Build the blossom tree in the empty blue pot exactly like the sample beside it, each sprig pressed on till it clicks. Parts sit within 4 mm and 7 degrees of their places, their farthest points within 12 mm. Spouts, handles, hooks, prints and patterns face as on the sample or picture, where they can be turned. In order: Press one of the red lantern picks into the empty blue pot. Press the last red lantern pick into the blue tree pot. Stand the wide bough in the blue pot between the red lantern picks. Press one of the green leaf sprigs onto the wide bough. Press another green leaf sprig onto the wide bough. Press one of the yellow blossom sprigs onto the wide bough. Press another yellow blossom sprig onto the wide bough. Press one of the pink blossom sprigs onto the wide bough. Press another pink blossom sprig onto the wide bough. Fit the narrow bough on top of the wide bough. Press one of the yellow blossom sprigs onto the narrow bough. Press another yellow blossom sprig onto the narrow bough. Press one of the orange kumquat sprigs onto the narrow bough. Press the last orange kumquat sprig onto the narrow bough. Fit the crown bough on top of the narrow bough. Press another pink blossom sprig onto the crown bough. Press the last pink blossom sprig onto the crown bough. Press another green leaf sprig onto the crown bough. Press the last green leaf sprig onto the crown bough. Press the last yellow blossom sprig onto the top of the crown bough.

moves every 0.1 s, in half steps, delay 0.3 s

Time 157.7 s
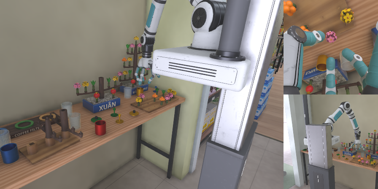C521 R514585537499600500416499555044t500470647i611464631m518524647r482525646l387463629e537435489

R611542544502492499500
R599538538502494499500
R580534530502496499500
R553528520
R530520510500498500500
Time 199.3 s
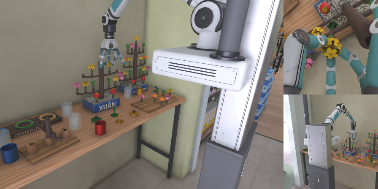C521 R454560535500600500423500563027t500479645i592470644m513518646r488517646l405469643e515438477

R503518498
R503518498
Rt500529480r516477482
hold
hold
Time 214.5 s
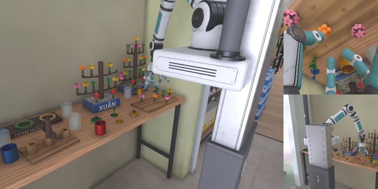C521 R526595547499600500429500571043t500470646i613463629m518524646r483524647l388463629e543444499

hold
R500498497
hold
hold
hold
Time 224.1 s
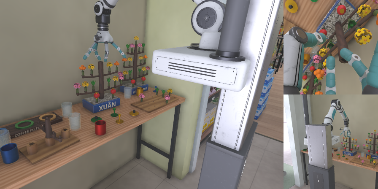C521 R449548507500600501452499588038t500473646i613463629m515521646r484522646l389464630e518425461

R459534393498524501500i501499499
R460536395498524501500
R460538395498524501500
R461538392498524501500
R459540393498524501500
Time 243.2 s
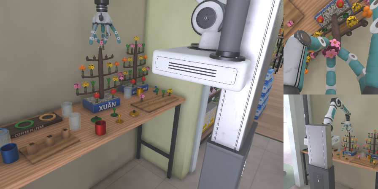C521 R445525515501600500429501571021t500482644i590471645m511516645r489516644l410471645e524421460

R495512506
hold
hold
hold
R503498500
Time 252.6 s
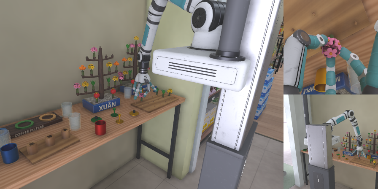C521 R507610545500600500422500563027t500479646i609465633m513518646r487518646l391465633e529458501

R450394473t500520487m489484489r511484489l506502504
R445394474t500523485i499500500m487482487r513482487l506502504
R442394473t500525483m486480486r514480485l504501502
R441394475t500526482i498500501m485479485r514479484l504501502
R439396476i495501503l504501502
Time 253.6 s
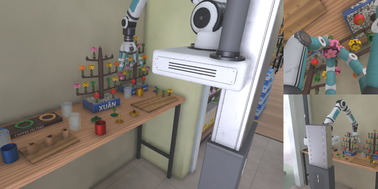C521 R481559533500600501422500563021t500482644i596469642m511515645r489515645l407469643e528427475

R423414488i499501500r514481485
R426436495t500525483i499501500
R434460502500498500500
R453486511
R471502512
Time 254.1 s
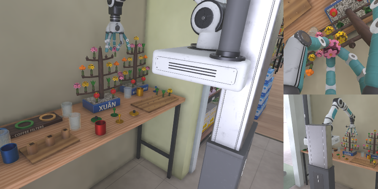C521 R461534528500600500422500562021t500482644i590470645m511515645r489515645l411471645e527423466

R490504507
hold
hold
R503498500
hold
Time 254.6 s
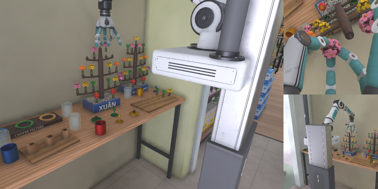C521 R449530530501600500421500562022t500481645i590471645m512516645r489516645l411471645e521428468

R503504500
R503508500
R503508500
R503508500
R504508499
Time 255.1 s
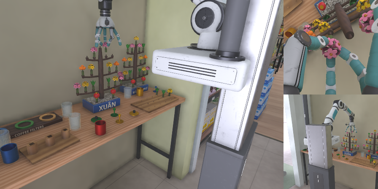C521 R449530530500600500421500562025t500481645i590471645m513517646r488517645l411471645e521428468

R504508499t500527481i499500500m483478483r516478483
R503508500
R503510500
R503508500
R503508500t500529480m483477482r516477483
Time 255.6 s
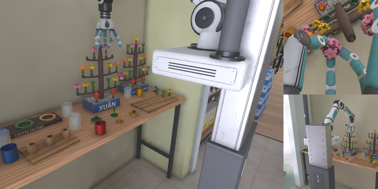C521 R450533530500600500421500562027t500480645i590471645m513517646r487518646l411471645e520428469

R506508501
R507508502
R507510502
R507512502
R507516502
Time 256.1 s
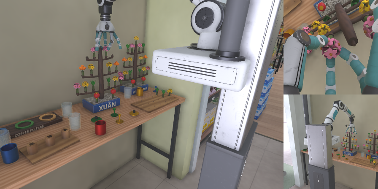C521 R450535530500600500421500562027t500479646i589471645m513518646r487518646l411471645e519429469

R507518502
R506520501
R504522499
R503522498
hold
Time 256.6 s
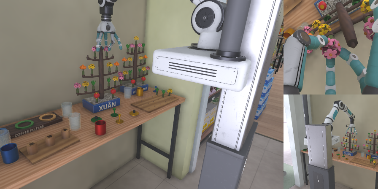C521 R451536532500600501421499561027t500479645i589471645m512518646r487517646l411471645e519430470

hold
R501516494t500516492m491488493r509488493
R500512493t500500501m500499500r500499500
R500508493t500499500m501500500r500501500
R501504494
R502500496t500500499m500501500r500500499
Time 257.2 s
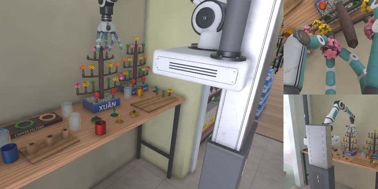C521 R450536531500600501421499561028t500479645i589471645m513518646r486518646l411471645e519430470

R502494496t500500499i502499499m500501500r500501500l498500499
R502494496t500495500i504499498m503504500r497504500l496499498
R502490499t500494500i514496493m504505500r497505500l488496493
R503478500t500494500i514495492l487496492
R504464499t500497501i516495489l487496492
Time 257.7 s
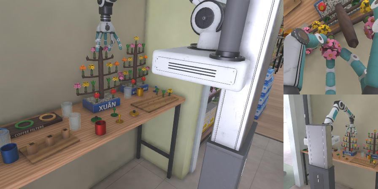C521 R450536530500600500421500562033t500476646i589471644m514520646r485520646l410471644e519429470

R512450503i511496491m501501501l490497493
R527446510500502500500i509497493l492497494
R554470522l493498494
R580506533500504500500
R596536540l497499497
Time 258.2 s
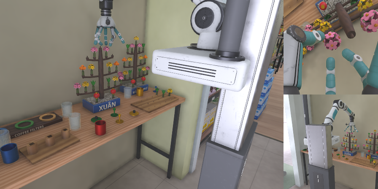C521 R450529531500600500421500561044t500470646i607465634m517525646r482524646l395466635e521427468

R600552542500504500500
R601564541
R597568539500504500500i500500499
R596570538
R593572537502504499500i501500499
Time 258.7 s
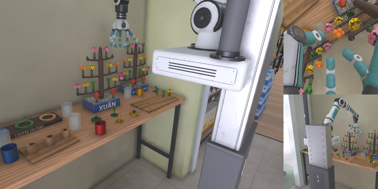C521 R473534541500600500423500564045t500470647i612463630m518525647r482524646l388464629e530423470

R592576536i504499496
R591576537500504500500i504499496
R589576535
R589578535502504499500i503499497
R589580535i502499498
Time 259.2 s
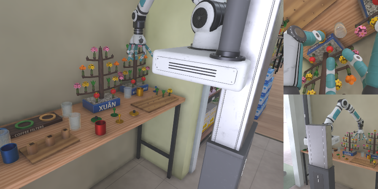C521 R499554551500600500425500566045t500470647i611464631m518525647r482524646l388463629e536427480

R587580535502502499500
R585580533500504500500i503499497
R584582532
R583582533502504499500
R579582531
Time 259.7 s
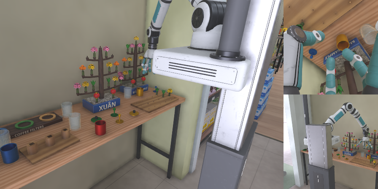C521 R522576561500600500427500568045t500470647i611464631m518525647r482524646l388463629e543437494

R568574527503502500500
R554560519
R536542511502502499500
R519528506
R507512502
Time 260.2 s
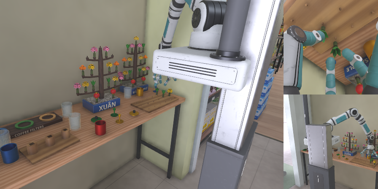C521 R543598570500600500429500570045t500470647i611464631m518525647r482524646l388463629e552454507

R502502499
hold
hold
hold
hold
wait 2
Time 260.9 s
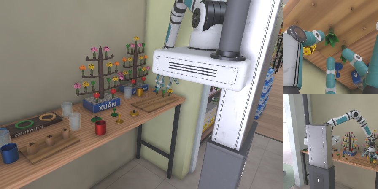C521 R546604572500600500429500571045t500470647i611464631m518525647r482524646l388463629e555460510

hold
R499506496
R499514496
R500524497
R499530498t500502500i501499499m499498500
R499526498t500502499m499498499r501499500
R500516497t500508497i499500500m496494497r504495498l502501502
R500508497t500503500i501500499m498497500r501498500l499500500
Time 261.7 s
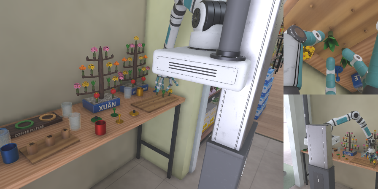C521 R546607571500600500429500571045t500470647i611464631m518525647r482524646l388463629e554462511

Rt500505501m497496501r503497501
R500500497m496495501r504495501
R502500499t500504500m497496500r505493500
Rt500501500m500499500r503496500
R500494497t500510495i498501502m495493496r504494496l502500502
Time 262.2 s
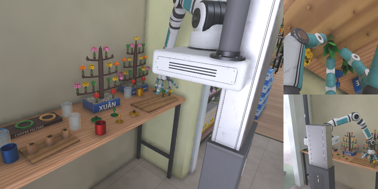C521 R546612571500600500429500571035t500475646i612463630m515520646r484522646l387463629e554466513

R500482497t500522488i495502505m488485490r510486490l505501504
R498466494t500530480i494502505m483478483r515479483l506502505
R483446480t500528481i494502505l506502505
R462430463i494502505m485478484l506502505
R444420449i494502505r515480485l506502505
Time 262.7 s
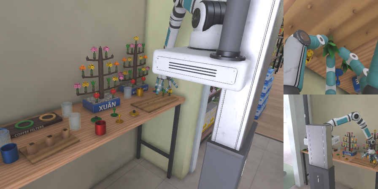C521 R546609572500600500429500571027t500479646i610464632m512517646r487518646l390464632e554465512

R435418441t500526482i494502505m485478483r515479485l506502505
R430420437i494502504l506502504
R430420437498498501500i497501502l506502504
R427420437l504501502
R427422437i498501501l504501502
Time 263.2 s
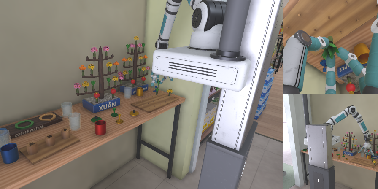C521 R533590560501600501429500571021t500482644i602467639m511515645r489516645l398467638e548447503

R426424438l504501502
R423426438i497501502r515480485l505502502
R421426439i497501502l504502502
R423426441t500525483i497501502l504502502
R421428442i499500501l503501502
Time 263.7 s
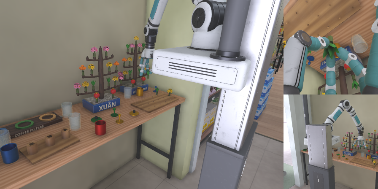C521 R513569543500600501429500570021t500482644i597469642m511515645r489516645l405469642e541430486

R418430441
R418432441
R417432443i504499497l501500500
R413434445498498501500
R410436448
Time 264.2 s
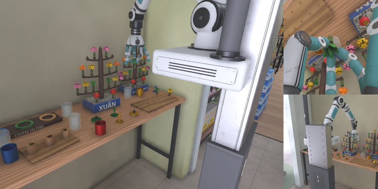C521 R491550527500600501429500570021t500482644i596469643m511515645r489516645l410471645e537419468

R409440449
R405444451
R401450455
R397456460
R393470471
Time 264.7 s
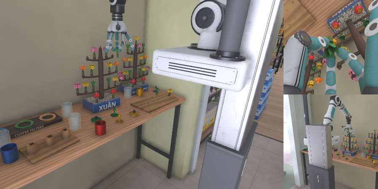C521 R469535514500600500428500570021t500482644i595469643m511515645r489516645l411471645e533416457

R392484484
R407504500
R427518513
R455522517
R476518515
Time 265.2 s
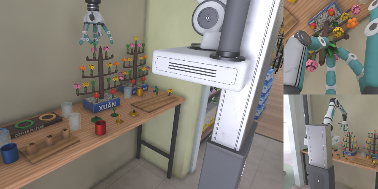C521 R437525504501600500428500570021t500482644i595469643m511515645r489516645l411471645e520422456

R493508508
hold
R503496500501498502500
hold
Rt500525483m485479483r515480484
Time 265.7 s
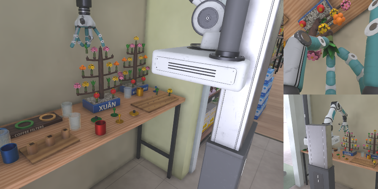C521 R427530507500600500428500570023t500481645i595469643m511515645r488516645l411471645e511431460

hold
Rt500525484m485479484r515481485
R506500501
R508500504t500526483m484478483r516480484
hold
hold
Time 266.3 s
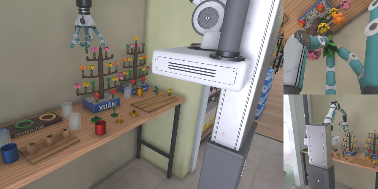C521 R427530507500600500428500569025t500480645i595469643m513516646r487517646l411471645e511431460

hold
Rt500529481m482477482r517478483
R503502500
R503506500t500529480m482476481r517477482
R503508500
R503508500
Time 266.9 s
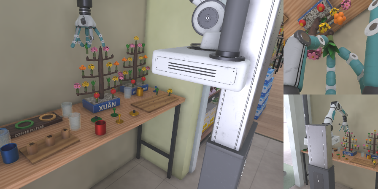C521 R428530508500600500428500569027t500479646i595469643m513517646r487518646l411471645e511431460

R506508501
R506506501
R503506500
R503508500
R503508500
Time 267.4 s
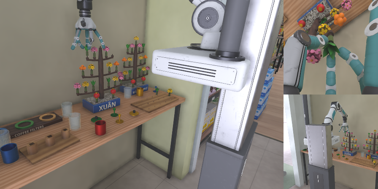C521 R428533508500600500428500569027t500479646i595469643m513517646r487518646l411471645e510431461

R503508500
R500506497
R499506496
R499508496
R499510496
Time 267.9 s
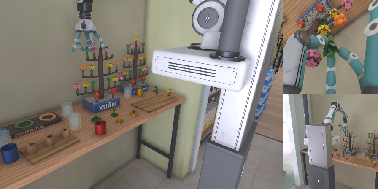C521 R428535508500600500428500569027t500479646i595469643m513517646r487518646l411471645e510432461

R500512497
R502514499
R503518498
R504520499
R506522501
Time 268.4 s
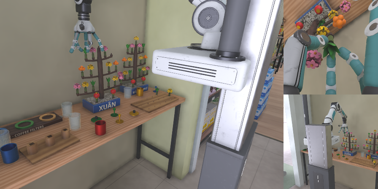C521 R426536506500600501428499569027t500479646i595469643m513517646r488518646l411471645e509433461

Rt500530479r516477483
hold
hold
R511514504t500518490i503499498m489486491r509486492
R513506508t500502499i501500500m499498499r501498499
R513502508t500499500m500499500r499500500
